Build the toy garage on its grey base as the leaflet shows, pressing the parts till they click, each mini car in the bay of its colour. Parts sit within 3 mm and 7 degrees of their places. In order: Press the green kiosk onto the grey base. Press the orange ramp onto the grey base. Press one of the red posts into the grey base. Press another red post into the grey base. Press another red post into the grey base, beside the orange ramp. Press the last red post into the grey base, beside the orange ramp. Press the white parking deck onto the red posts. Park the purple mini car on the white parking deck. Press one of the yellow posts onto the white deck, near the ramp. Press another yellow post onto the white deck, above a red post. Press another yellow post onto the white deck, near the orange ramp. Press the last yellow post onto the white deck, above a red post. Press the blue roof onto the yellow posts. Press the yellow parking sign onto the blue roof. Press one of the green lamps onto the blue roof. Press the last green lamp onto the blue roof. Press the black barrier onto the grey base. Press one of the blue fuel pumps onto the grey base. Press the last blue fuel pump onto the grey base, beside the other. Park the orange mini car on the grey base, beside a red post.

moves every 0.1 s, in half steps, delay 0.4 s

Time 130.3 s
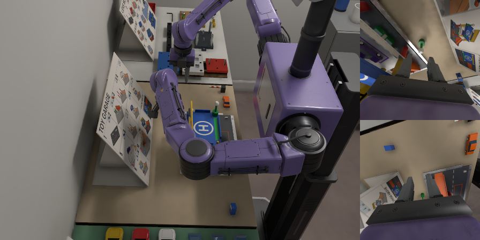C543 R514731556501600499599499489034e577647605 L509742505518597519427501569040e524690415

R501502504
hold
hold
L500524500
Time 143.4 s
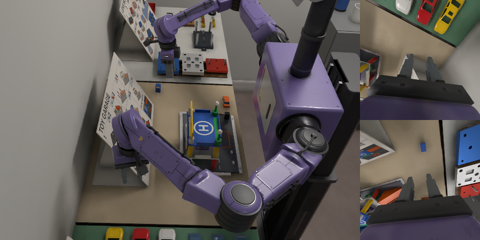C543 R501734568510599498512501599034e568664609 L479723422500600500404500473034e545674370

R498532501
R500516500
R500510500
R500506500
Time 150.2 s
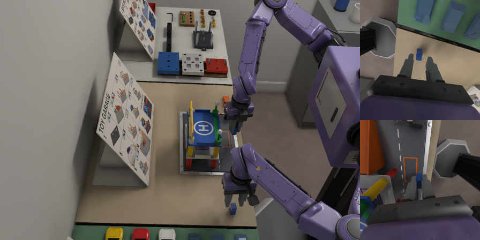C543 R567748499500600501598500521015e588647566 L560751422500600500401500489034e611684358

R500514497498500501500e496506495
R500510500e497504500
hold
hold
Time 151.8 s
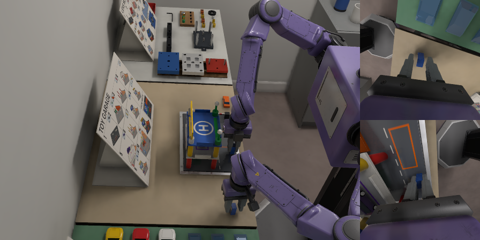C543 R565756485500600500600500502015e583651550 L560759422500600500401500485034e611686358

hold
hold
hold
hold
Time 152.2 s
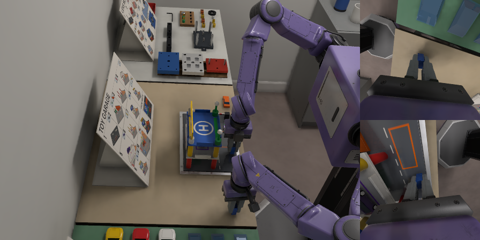C543 R565756485499600499600501502015e583651550 L561759422500600500401500485014e611687358

L497500500
L494500499
L494502499
hold
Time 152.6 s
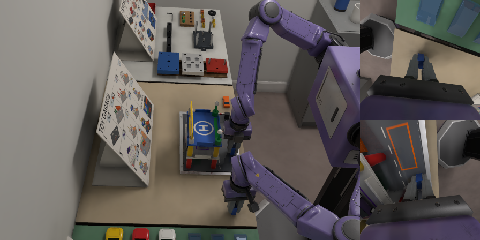C543 R565757485499600499600501502015e582651550 L561759422500600500401500485014e611687358

hold
hold
R497506500502500499513
R497500500
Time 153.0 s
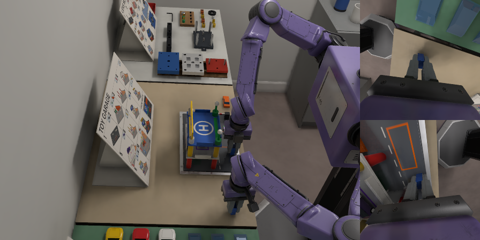C543 R565757485499600499600501502015e582652550 L560759422500600500401500485014e611687358

R497492500500500500500
R500486500 L500496500
R503468500 L502478506
R500440500e515474519 L502454519
R500406500e526458530 L504442550500504500500e472488517
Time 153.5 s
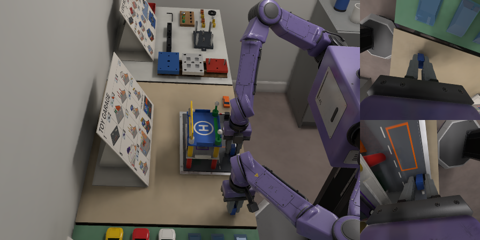C543 R565758485500600500600500502028e582652549 L560759422500600500401500485014e611687358

R500380503e535448536 L508442585500508500500e447488536
R501368517500508500500e547440544 L509450612500510500500e426486555
R503370536497518500500e556442558 L510458624500510500500e417482570
R502394564493540501500e566448578 L511468628500510500500e417482582
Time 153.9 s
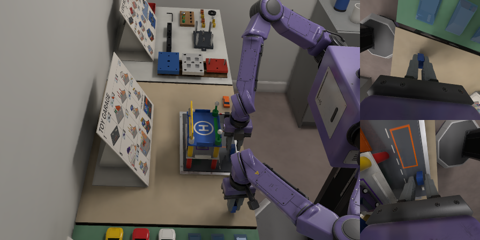C543 R565752485500600500600500502028e584649551 L560756423500600500401500485014e611685358

R501422593490560500540e575460593 L511478628500510500500e423486590
R500462611488572501540e579476598 L512502625500510500500e431500594
R502496620490576503540e578492597 L510526614503508500500e443514590
R501530621491578505523e572506589 L508542582503506500500e463524567
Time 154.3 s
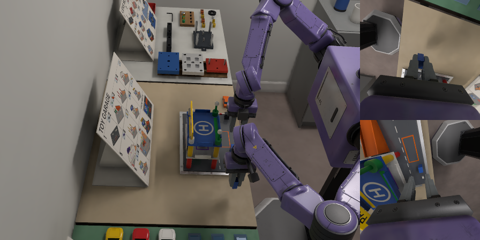C543 R565729488499600499600501496028e592638560 L562746442500600500400500491014e598682367

R501552621491578505500e566516581 L504544550e479528542
R501564621492578506500e563520570 L502536522
R501568621493578508500e561520562 L501526507
R502572623495578509500e557518550 L500516500
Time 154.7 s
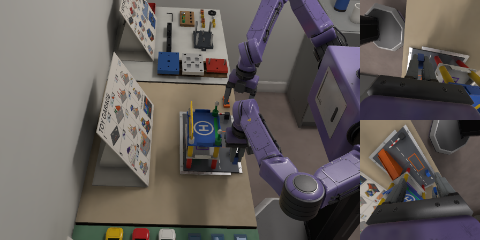C543 R565719507495600492590501456073e607633578 L564745466500600499400500497014e584682385

R502576623496576511500e548516539 L502512499
R501578618497576512500e535510526
R500574607499570511500e518508514
R500566581501552507500e501510507 L499500498
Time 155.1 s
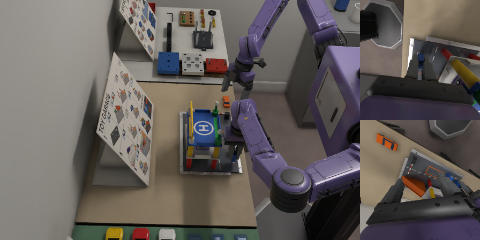C543 R565730530486599491557500418087e619636593 L564752472500600500400500498014e582686391

R502556554501530504500
R502542529
R501526512
R500514503
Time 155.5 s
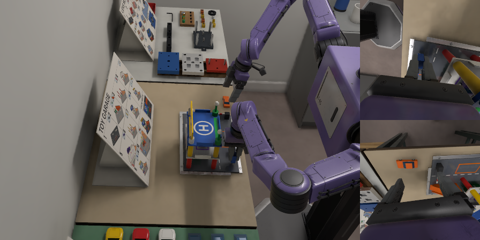C543 R564746554475597498507499400087e626640599 L564753472500600500400500498014e582687391

R500508500
R500506500
hold
hold
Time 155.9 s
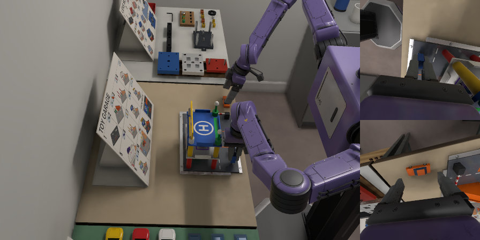C543 R565753559474597500499500400087e625642600 L564753472500600500400500498014e582687391

R500500500500502500500
hold
hold
hold
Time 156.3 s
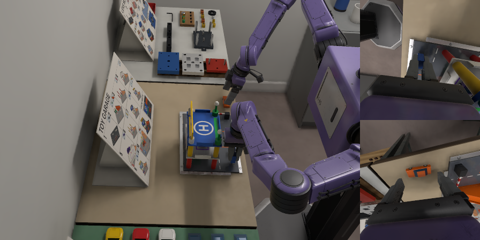C543 R565754559474597500499500400087e624643600 L564753472500600500400500498014e582687391

hold
L503500500
hold
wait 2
R501514502500498500500 L506500501
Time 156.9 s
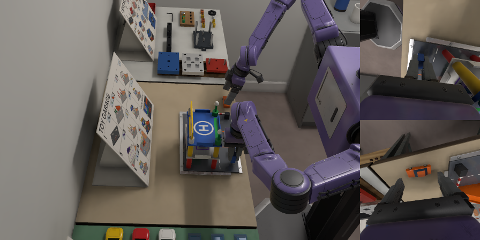C543 R565754559474597500498500400087e623642600 L564753472500600500400500498014e582687391

R501530502 L508500501
R501538502 L508502501
R500536500 L503504500
R500524500 L500506500
R500512500500500500460 L500508500
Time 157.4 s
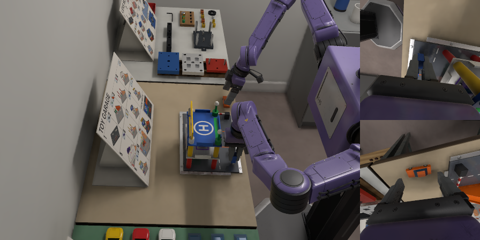C543 R565755559474597500498500400087e622644600 L565753472500600500400500498014e582686391

R500502500500500500460 L500512500
R500498500500500500460e504504505 L500518500
R500498500500500500490 L500522500
R500498500500500500490 L503526500
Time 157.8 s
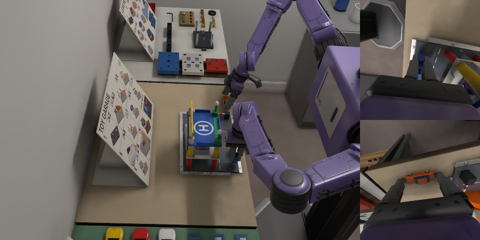C543 R565761559474597500499500400086e619647600 L566754472500600500400500498014e582687391

R500500500500500500490 L503518500
hold
hold
hold
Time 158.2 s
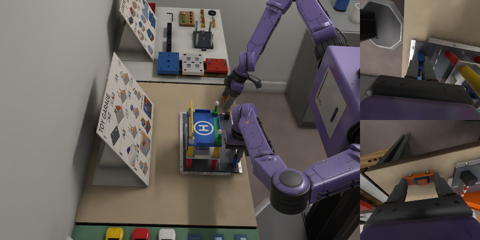C543 R565761559474597500499500400068e619647601 L565757472500600500400500498014e582688391

hold
hold
hold
R498474491 L503508500499500498513
R497450477 L503500500
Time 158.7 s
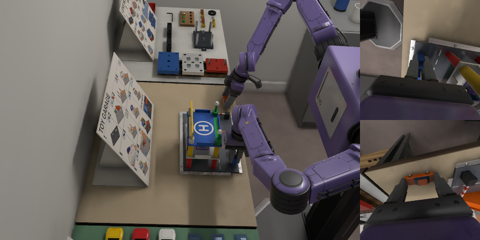C543 R565761559474597500498500400068e619648601 L565757472499600500400499498014e582688391

R492438441 L502496499
R490444406500498500500e461458447 L502488499
R487460379e433464428 L502472499e502490496
R484478365500496500500e421474412 L499448498e501476494
R483494361e414482397 L495416494e503456488
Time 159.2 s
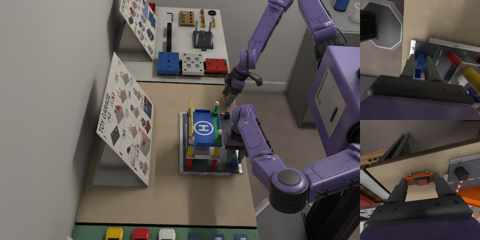C543 R564756557474597500498500400068e621644600 L566757473500600499400500498027e582688392

R485502360e418492392 L492396483500498500500e510440480
R484508363497498500500e427502390 L486396455500488500500e522440460
R488514370e438512394 L477414424500476500500e536450439
R490522396e451518414 L466446397500468500500e549472423
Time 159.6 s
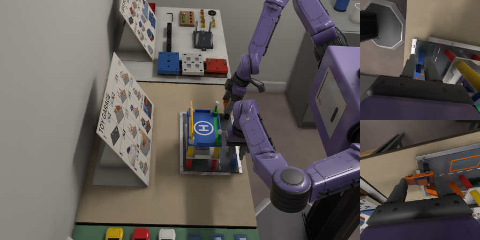C543 R561749531474597501500501400068e606636581 L565748472500600500400500498027e582683390

R492528428498498501500 L460474384499464498500e555490421
R493526462 L457498376499464498500e561506422
R497520487 L457510376499464498500e563510428
R499514498 L458518378500464500500e562516436
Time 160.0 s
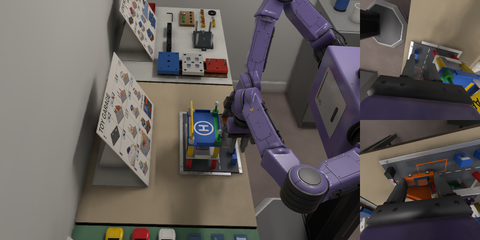C543 R559751507475597501501501400068e593637561 L561732460499600500401499486027e588674380

R500510500 L461520386500466500500e555516450
R500506500 L469520405497472500500
L475518428497478500500
L486510460
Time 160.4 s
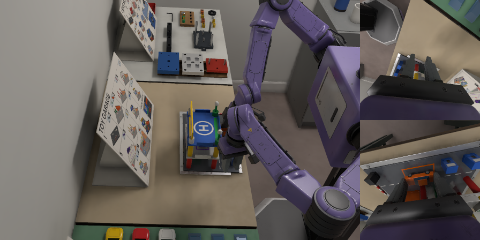C543 R558755502474597500501500400068e590639556 L554732440500600501406500466027e597675369

L495504484500494500500
hold
hold
R500506503
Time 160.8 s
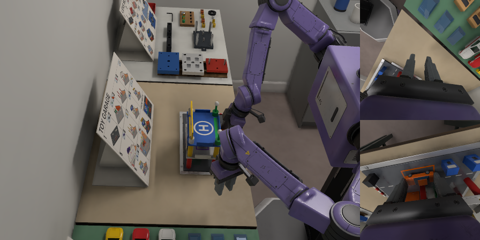C543 R558756502474597500501500400068e589640555 L549735423500600500413500450027e605677362

R498512504497500500500
R500514503
R500514503
hold
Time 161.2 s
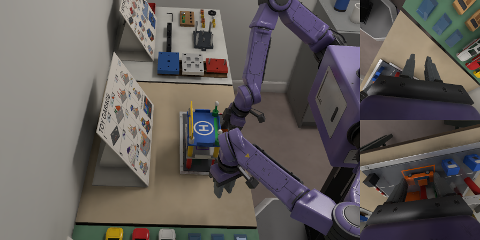C543 R558756502474597500501500400068e589640555 L548736422500600500414500449027e606677361

hold
hold
R500500500500498500510
R500498500500498500505
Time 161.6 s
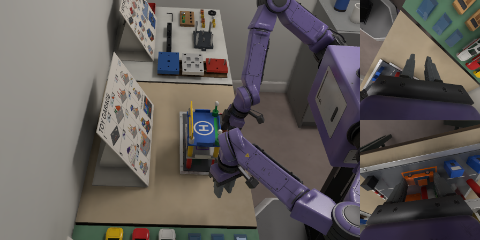C543 R558759503474597499501499400068e589641555 L548736422500600500414500449027e606677361

hold
R502494499
R503474500
R506446501e527472522
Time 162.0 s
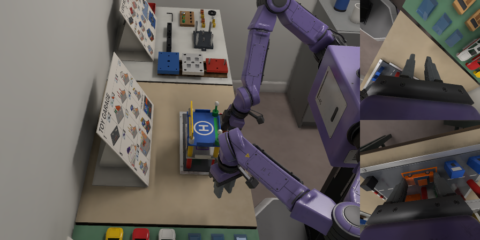C543 R558759503474597499502499400073e588641555 L548736422500600500414500449027e606677361

R518416501e546456533
R536396500e561446539 L501498502
R557390499e572440540
R576394499e579444540
